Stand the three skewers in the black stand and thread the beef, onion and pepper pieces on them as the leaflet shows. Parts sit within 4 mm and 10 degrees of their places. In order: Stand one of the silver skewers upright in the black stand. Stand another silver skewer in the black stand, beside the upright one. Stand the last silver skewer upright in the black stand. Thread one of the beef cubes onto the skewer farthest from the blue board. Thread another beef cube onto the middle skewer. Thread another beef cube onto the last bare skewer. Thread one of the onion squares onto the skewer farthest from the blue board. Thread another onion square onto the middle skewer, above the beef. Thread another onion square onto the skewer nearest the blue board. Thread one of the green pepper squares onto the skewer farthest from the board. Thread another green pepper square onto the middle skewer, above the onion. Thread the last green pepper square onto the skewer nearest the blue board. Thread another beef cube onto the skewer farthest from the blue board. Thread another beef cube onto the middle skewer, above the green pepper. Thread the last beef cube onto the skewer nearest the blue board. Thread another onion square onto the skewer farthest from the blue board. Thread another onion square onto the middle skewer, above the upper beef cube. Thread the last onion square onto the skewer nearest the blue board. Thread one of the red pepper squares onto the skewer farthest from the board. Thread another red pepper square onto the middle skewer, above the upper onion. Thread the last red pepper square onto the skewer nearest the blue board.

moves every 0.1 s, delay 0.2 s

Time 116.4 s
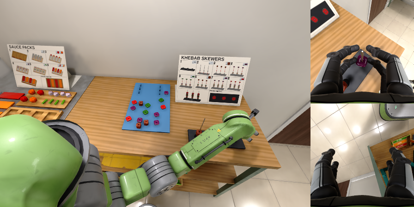C546 R634687251499600500413499549126t518426647i518574647m482574647r482426647e564640224 L604638338560571538554500416014t518516644i518486644m482479646r482521646e501620283 E529546

L498501500
hold
hold
hold
hold
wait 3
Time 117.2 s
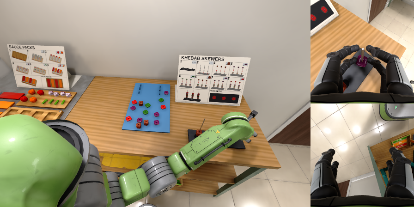C546 R634687251499600500413499549126t518426647i518574647m482574647r482426647e564640224 L604639338560571538554500416014t518516644i518486644m482479646r482521646e500621283 E529546

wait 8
L499500500t500502501i500498501m500505499r500495499
Lt500509502i500490502m500497500r500503500
Lt500515502i500483502m500490501r500510500
L498496499t500515501i500483501m500488500r500512500
L498486499r500510500
L498474499m500495500
L494460496i500498500r500502500
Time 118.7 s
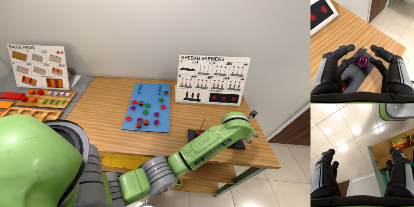C546 R634687251499600500413499549126t518426647i518574647m482574647r482426647e564640224 L603638338560571538554500416045t518531647i518470646m482470646r482530647e500620283 E529546

L487450495
L477451505500502500500
L467458519500503500500e493487514
L458473531500504500500e486494518
L452486537500505501500e480499518
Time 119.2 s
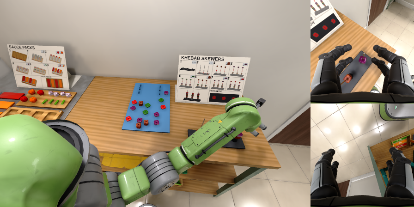C546 R634688252499600500413499549126t518426647i518574647m482574647r482426647e564640224 L597617339561570537552500415051t518534646i518467646m482467646r482533646e500613287 E529546

L450497539499505501500e476502518
L450502539500505500500e477503516
L450507539500505500500e477504516
L451509539500506500500e478503517
L452512540500506500500e480502518
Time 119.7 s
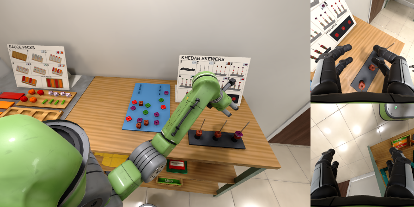C546 R635688251499600500413499549126t518426647i518574647m482574647r482426647e564640224 L573613358563570532545500411051t518534646i518467646m482467646r482533646e488614295 E529546

L453514541500505500500e482501519
L454516541500505500500e483500520
L455518541500505500500e484499522
L457519541500504500500e485498523
Re501499500 L459520542500503501500e486498526
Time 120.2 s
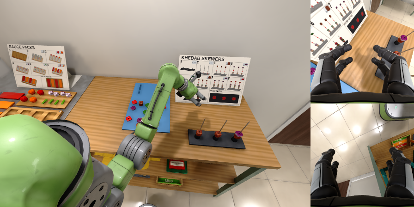C546 R635687251499600500413499549126t518426647i518574647m482574647r482426647e565640224 L549620380567570525535500406051t518534646i518467646m482467646r482533646e478614305 E529546

L462522543
L464523544
L467526546501499500500
L471527547
L477529548
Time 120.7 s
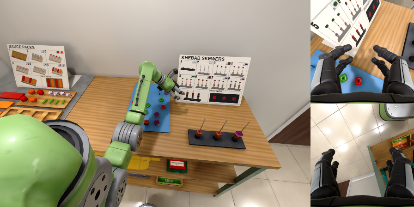C546 R635687251499600500413499549126t518426647i518574647m482574647r482426647e564640223 L529632403567571521531499405051t518534646i518467646m482467646r482533646e471611320 E529546

L484529547
L493525540
L499520530
L502510516
hold
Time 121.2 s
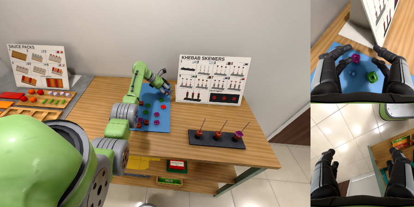C546 R635687251499600500413499549126t518426647i518574647m482574647r482426647e565640223 L520646426568571521531499405051t518534646i518467646m482467646r482533646e469600337 E529546

hold
hold
hold
hold
L501500498
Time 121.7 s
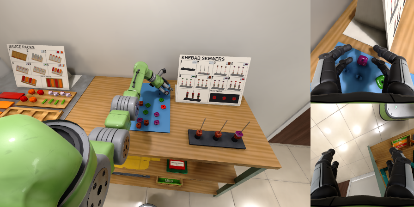C546 R635687251499600500413499549126t518426647i518574647m482574647r482426647e565640223 L521648429567571522532500405051t518534646i518467646m482467646r482533646e469599339 E529546

L502500498
L501499498
hold
hold
hold
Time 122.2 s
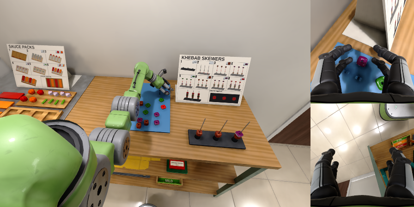C546 R635687251499600500413499549126t518426647i518574647m482574647r482426647e564640223 L521648429567571522532500405051t518534646i518467646m482467646r482533646e470600338 E529546

L500506498500498500500t500495500i500505500m500505500r500495500
L499512498500495500500t500489500i500511500m500511500r500489500
L499512498t500488500i500512500m500512500r500488500
L500507499t500488500i500512500m500512500r500488500
L500504499t500492500i500508500m500508500r500492500
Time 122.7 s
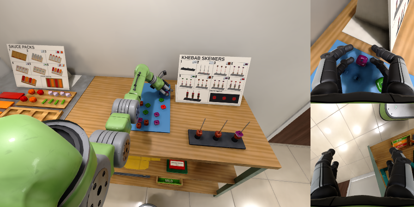C546 R635687251499600500413499549126t518426647i518574647m482574647r482426647e564640223 L521652429566571525536500407033t518524647i518475646m482475647r482525647e470603336 E529546

Lt500498499i500504499m500504499r500495499
L499502498t500499498i500504498m500507497r500493497
Li500503498
Lt500499499
L499500498r500493498
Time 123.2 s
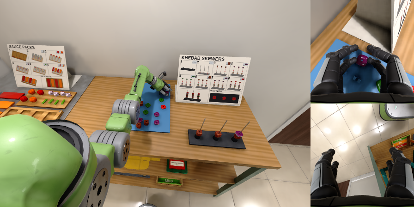C546 R635687251499600500413499549126t518426647i518574647m482574647r482426647e564640223 L521653429566571525536500407017t518517645i518484645m482479646r482521646e470603337 E529546

L499497498
L499492498
L498482499
L496473496500499500500
L496460488
L498454477500498500500
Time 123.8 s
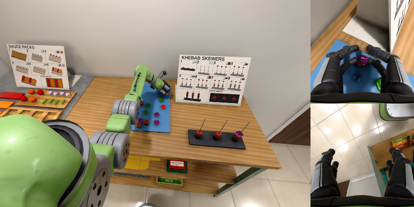C546 R635687251499600500413499549126t518426647i518574647m482574647r482426647e564640223 L521648429566571525536500407017t518517645i518485644m482479646r482521646e469602335 E529546

L505454465500497499500
L513461455499497499500
Re501499501 L519468450499498500500e508516467
L523473448499498500500
L526479448499497500500
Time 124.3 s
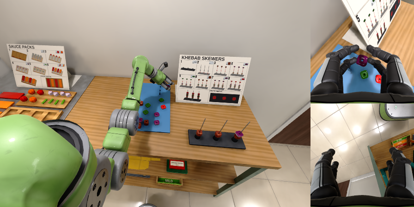C546 R635687251499600500413499549126t518426647i518574647m482574647r482426647e565640223 L523627413565570530541500409017t518517645i518485644m482479646r482521646e471608320 E529546

L528481447499497500500
L529483446499497500500
L529486446499497500500
L531488447499497500500
L531489447499497500500
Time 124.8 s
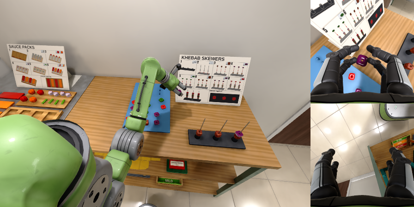C546 R635687251499600500413499549126t518426647i518574647m482574647r482426647e564640224 L537616386562571534547501412017t518517645i518485644m482479646r482521646e475614302 E529546

Re501499500 L532490447499497500500e509507473
L532491447499497500500
L533492448500497500500
L534493449500497500500
L534494450499497499500
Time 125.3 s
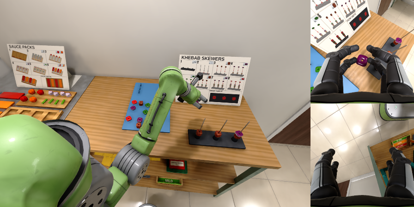C546 R635687251499600500413499549126t518426647i518574647m482574647r482426647e564639224 L553611359560571538553500415017t518517645i518485644m482479646r482521646e480616287 E529546

L534496454499498499500
L530497465500499500500
L524498478500499500500
L513499489
L504500496
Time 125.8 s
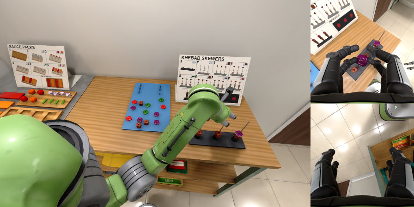C546 R635687252499600500413499549126t518426647i518574647m482574647r482426647e564639224 L570609337558571541557501418017t518517645i518485644m482479646r482521646e486615280 E529546

hold
hold
L498499500
hold
L498499500
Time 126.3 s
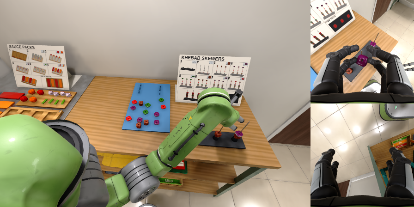C546 R635687251499600500413499549126t518426647i518574647m482574647r482426647e564639224 L573609335558571541557500418017t518517645i518485644m482479646r482521646e486615280 E529546

L497499501
hold
hold
hold
hold
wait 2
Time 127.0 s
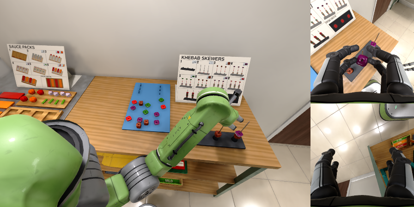C546 R635687251499600500413499549126t518426647i518574647m482574647r482426647e564639224 L573609336558571541557500418017t518517645i518485644m482479646r482521646e486615280 E529546

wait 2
L506499505
Re500499500 L513499510e514498510
L515500511
L513502509
L507503506
L502504502
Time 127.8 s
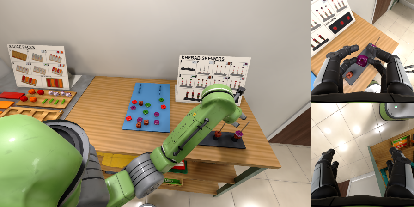C546 R635687251499600500413499549126t518426647i518574647m482574647r482426647e564639224 L578609339558571541557500418017t518517645i518485644m482479646r482521646e491614283 E529546

L499505500
L499506500
L499507500
L499508500
L498513499
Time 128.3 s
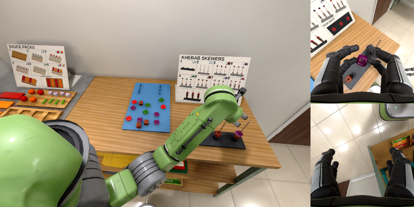C546 R635687251499600500413499549126t518426647i518574647m482574647r482426647e564639224 L580612341558571541557500418017t518517645i518485644m482479646r482521646e491615283 E529546

L498520499
L498533499
L499543499
L499542500
L498532500
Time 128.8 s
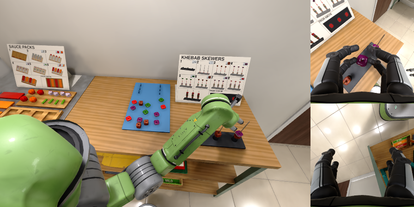C546 R635687251499600500413499549126t518426647i518574647m482574647r482426647e564639224 L580624341558571541557500418017t518517645i518485644m482479646r482521646e487622281 E529546

L498522500
L499514499
L499508499
L499503499
L498501500
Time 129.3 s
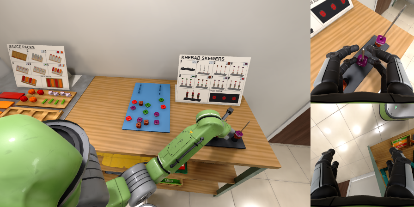C546 R635687251499600500413499549126t518426647i518574647m482574647r482426647e564639224 L580638340558571541557500418017t518517645i518485644m482479646r482521646e484626279 E529546

hold
hold
hold
hold
hold
hold
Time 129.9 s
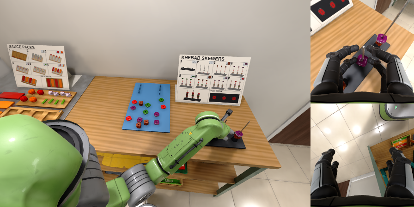C546 R635687251499600500413499549126t518426647i518574647m482574647r482426647e564639224 L580639341558571541557500418017t518517645i518485644m482479646r482522646e483627278 E529546

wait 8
Lm500506498r500494498
Lt500505501i500495501m500500499r500499499
Lt500512502i500487502m500492500r500507500
L499496499t500515502i500483502m500488501r500511501
L499487499m500489501r500511501
L498475499r500507500
L494461496m500498500
L488451495
L478450504
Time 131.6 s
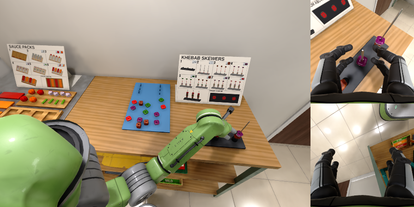C546 R635687251499600500413499549126t518426647i518574647m482574647r482426647e564639224 L579632340558570541557500418049t518532647i518468646m482467647r482533647e485623279 E529546

L469457517
Re500499500 L459473528e492491514
L452488534r500499500e485498512
L449501535e481503509
L448507534500499500500e480504505
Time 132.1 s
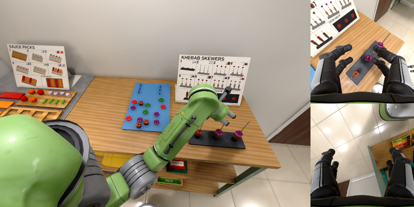C546 R635687251499600500413499549126t518426647i518574647m482574647r482426647e564639224 L565612348558570541557500418049t518533647i518468646m482467647r482533646e482617284 E529546

Re500499500 L448513532500496500500e481507503
L449515531500494500500e482508501
Re500499500 L450518529500492501500e484509499
Re500498500 L449520528500491501500e485509498
Re500497500 L449521527500491500500e486510497
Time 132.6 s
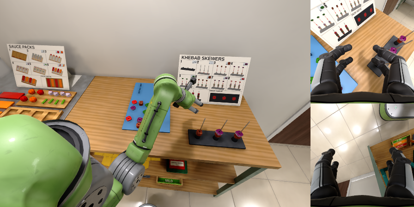C546 R635687251499600500413499549126t518426647i518574647m482574647r482426647e564638224 L538617365556570544562499421049t518533647i518468646m482467647r482533646e472621285 E529546

L449522526500491500500
L449522525500491501500
L448522523501491501500
L448523522501491500500
L447523520500492500500
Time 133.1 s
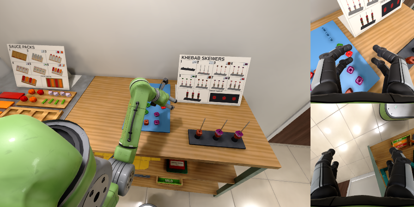C546 R635687251499600500413499549126t518426647i518574647m482574647r482426647e564638224 L511629380549571551573499432049t518533647i518468646m482467647r482533646e465625284 E529546

L446523519500494501500
L445523517
L445522515
L447521512
L454517508
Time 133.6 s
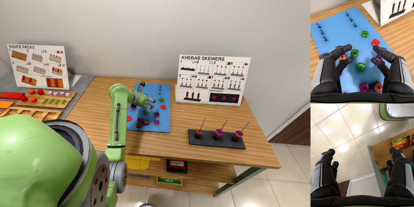C546 R635687251499600500413499549126t518426647i518574647m482574647r482426647e564638224 L483641390543571556579499439049t518533647i518468646m482467647r482533646e459628286 E529546

L465512505
L480507502
L493501500500499500500
hold
hold
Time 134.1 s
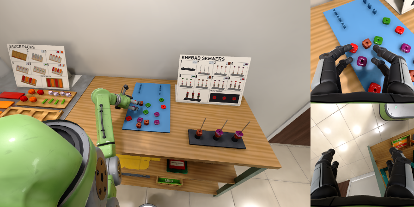C546 R635687251499600500413499549126t518426647i518574647m482574647r482426647e565638223 L465648394543571556579500439049t518533647i518468646m482467647r482533646e455629288 E529546

hold
hold
L500500499
L501500498
hold
hold
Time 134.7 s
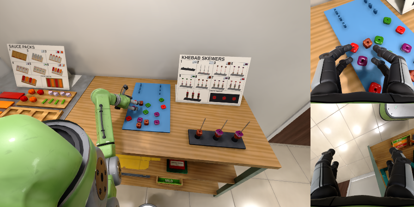C546 R635687251499600500413499549126t518426647i518574647m482574647r482426647e565638223 L465648394543571556580499440049t518533647i518468646m482467647r482533646e455629288 E529546

hold
L500506499t500494500i500505500m500506500r500495500
L500512499t500489500i500511500m500511500r500489500
L500513499t500488500i500512500m500512500r500489500
L500508500t500488500i500512500m500512500r500489500
L500504499t500495500i500510500m500507500r500490500
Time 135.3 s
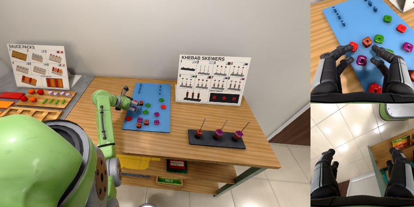C546 R635687251499600500413499549126t518426647i518574647m482574647r482426647e564638224 L466652394543571556580499440036t518525647i518474647m482474647r482526646e456630287 E529546

Lt500495500i500505500m500500499r500501500
L500502499500499500500t500499499i500501499m500502499r500498499
Lt500495498i500504498m500508497r500494497
L499501499500500500500t500495498i500506497m500511497r500490497
Li500506498
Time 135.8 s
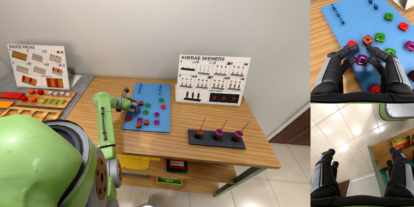C546 R635687251499600500413499549126t518426647i518574647m482574647r482426647e564638224 L466653394542571557580500440016t518516646i518484646m482478646r482522646e456630287 E529546

L500497499r500491498
L500493499
L504484500
L510477500500501500500
L524471497500503500500
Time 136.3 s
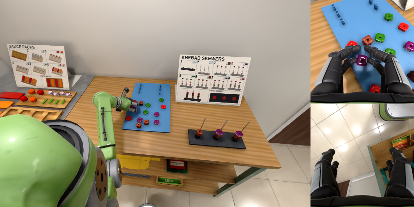C546 R635687251499600500413499549126t518426647i518574647m482574647r482426647e564638223 L466651394543571556580500440006t518511645i518490644m482480646r482521646e456629287 E529546

L537468493500505500500
L546467487500507500500
L548469482500508500500
L548470478500508500500
L547472475500509499500
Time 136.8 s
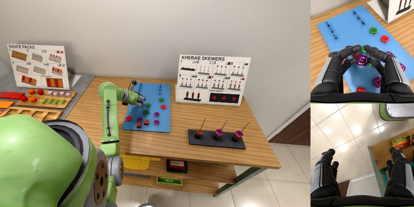C546 R635687251499600500413499549126t518426647i518574647m482574647r482426647e564638223 L483636390546571553575500434005t518511645i518490644m482480646r482521646e460624287 E529546

L547473473500509499500
L547475471499509499500e510493497
L547477469499510499500e510494498
L546478467500510500500e510495498
L545479465500509500500e510495496
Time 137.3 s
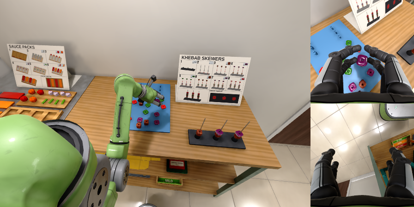C546 R635687251499600500413499549126t518426647i518574647m482574647r482426647e564638224 L508622377554571546565500424005t518511645i518490644m482480646r482521646e465621285 E529546

L544482463499509499500e511497497
L543484461499509499500e511497496
L542486460500508500500e512500496
Re501500500 L540488458500508500500e512503497
L538491458499507499500e511502494
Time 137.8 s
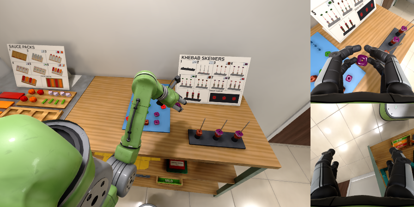C546 R635687251499600500413499549126t518426647i518574647m482574647r482426647e564638224 L532612357560571537552500415005t518511645i518490644m482480646r482521646e470619282 E529546

L530494463e507500491
L522497470499502499500e505500491
L511499482e503501495
L503499494500501500500
hold
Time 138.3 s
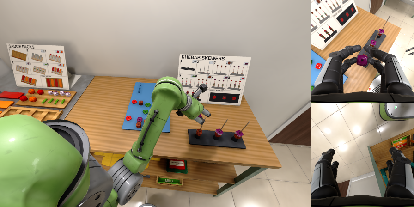C546 R635686251499600500413499549126t518426647i518574647m482574647r482426647e564637224 L548608339563571532546500411005t518511645i518490644m482480646r482521646e473620279 E529546

hold
hold
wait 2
L498500499
hold
L498499500
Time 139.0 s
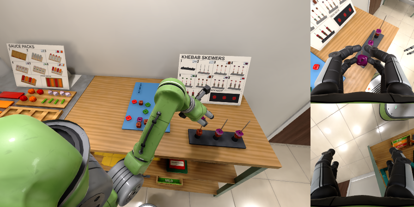C546 R635686251499600500413499549126t518426647i518574647m482574647r482426647e564637224 L549608338563571532545500411005t518511645i518490644m482480646r482521646e474619279 E529546

hold
hold
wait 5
L507500504500501500500
L515500508500502500500
L517501509
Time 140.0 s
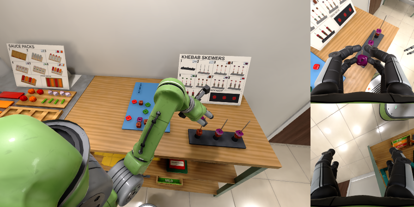C546 R635686251499600500413499549126t518426647i518574647m482574647r482426647e564637224 L550608339563571531544500410005t518511645i518490644m482480646r482521646e474619280 E529546

L514502507
L509503503
L503503501
L500505500
L499506500
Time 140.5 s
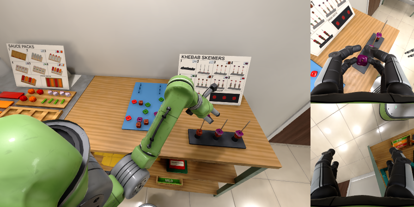C546 R635686251499600500413499549126t518426647i518574647m482574647r482426647e564637224 L556609342563571531543500410005t518511645i518490644m482480646r482521646e478618283 E529546

L499507499
L498508500
L498513500
L499519499
L499533499
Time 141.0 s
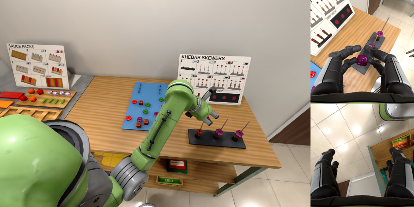C546 R635686251499600500413499549126t518426647i518574647m482574647r482426647e564637224 L556614342563571531543500410005t518511645i518490644m482480646r482521646e477621282 E529546

L499544499
L498542499
L498533499
L498523500
L499515500
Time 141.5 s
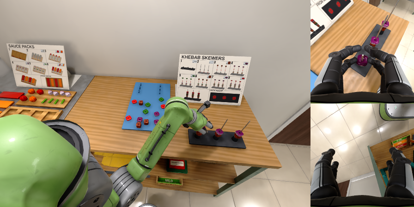C546 R635686251499600500413499549126t518426647i518574647m482574647r482426647e564637224 L556633342563571531543500410005t518511645i518490644m482480646r482521646e471629276 E529546

L499507499
L499503499
hold
hold
hold
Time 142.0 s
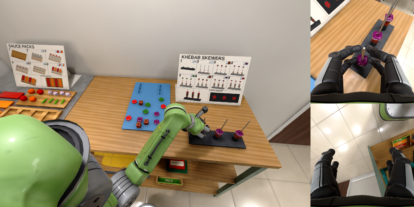C546 R635686251499600500413499549126t518426647i518574647m482574647r482426647e564637224 L556638342563571531543500410005t518511645i518490644m482480646r482521646e470631274 E529546

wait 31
L499500499i500499501m500509498
Lt500507501i500493502m500502499r500497499
Lt500516502i500483503m500493500r500506500
L499497500t500520502i500479502m500488500r500511500
L499487500m500488500r500512500
Re500499500 L498476499m500492500r500508500e507495508
L493462497m500497500r500503500
